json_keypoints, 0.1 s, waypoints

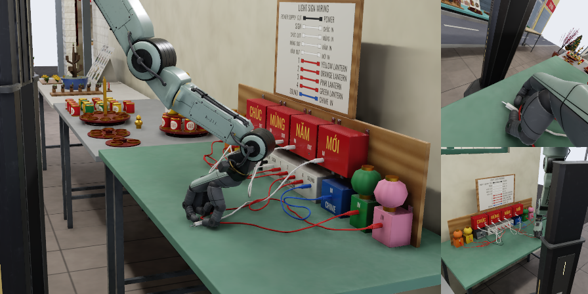R 409 -168 -3, -14 -15 -98, -71 70 0, 5, tips 22 39 128, 24 74 130, 8 52 89, -14 49 79. Base. Camera 431 -1599 546, 2 97 -23, 100 -1 2
{"arm": {"points": [426.1, -149.6, 114.4, 417.7, -176.5, -3.0, 399.7, -158.7, -3.0], "thumb": [22.4, 38.6, 127.8], "index": [23.8, 73.7, 130.0], "middle": [8.1, 52.3, 88.8], "ring": [-13.6, 48.5, 79.2]}, "base": [0.0, 0.0, 0.000]}

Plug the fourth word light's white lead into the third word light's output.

{"arm": {"points": [424.0, -152.4, 114.6, 416.1, -179.2, -2.8, 397.6, -161.0, -2.9], "thumb": [22.4, 38.2, 129.1], "index": [23.9, 75.1, 130.5], "middle": [7.6, 52.2, 89.7], "ring": [-13.1, 48.5, 79.5]}, "base": [0.1, 0.0, 0.000]}
